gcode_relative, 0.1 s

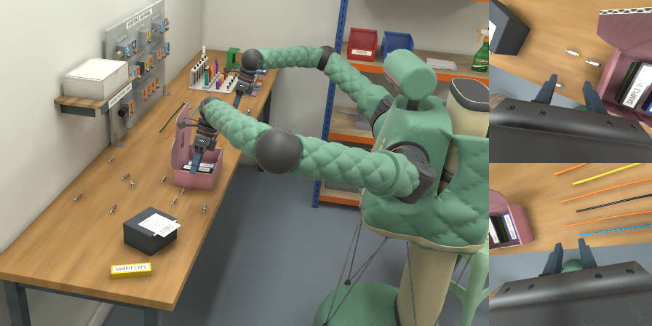R 696 -293 161, 27 17 -95, 0 -98 -17, 30. L 765 178 118, 21 31 -93, 2 -95 -31, 50. Base. Camera 459 1755 990, 8 -88 -46, -99 -12 6

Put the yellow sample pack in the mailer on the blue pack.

T2 G91 G1 X1.6 Y22.8 Z0.6 A-0.7 B-0.3 C0.6 S50.2
